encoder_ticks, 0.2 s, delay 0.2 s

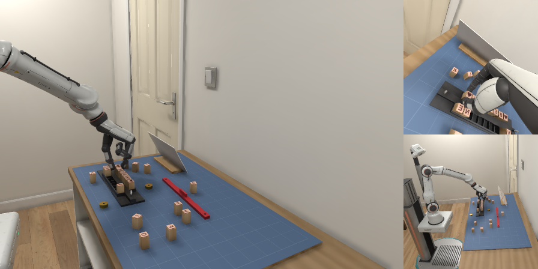R joints -32 0 120 -37 38 37, 525 251 59, -7 -1 -100, 99 8 -7, 7, tips 21 45 177, 23 84 179, 10 64 89, -15 61 79, -31 59 72. Torso joints 359. Base. Camera 344 -891 489, 41 87 -26, 91 -42 3
1683,2052,3412,1622,2485,2470,7,21,45,177,23,84,179,10,64,89,-15,61,79,-31,59,72,359,0,0,2048

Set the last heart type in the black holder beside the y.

1682,2050,3410,1624,2490,2465,11,21,41,177,22,89,178,9,63,90,-15,61,80,-31,59,73,359,0,0,2048
